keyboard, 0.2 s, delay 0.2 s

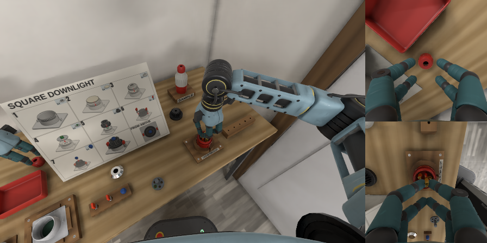R 81 443 295, 0 100 0, 52 0 -85, 1, tips 19 -8 131, 19 10 132, -19 6 130, -19 -5 130. L -548 499 225, 0 100 0, -97 0 23, 35, tips 18 26 131, 19 -26 131, -19 -26 131, -19 26 131. Base. Head -6 53. Camera 1323, 0 80 60, 100 0 0

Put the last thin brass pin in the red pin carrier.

R> f3 w1 x1 L> x1
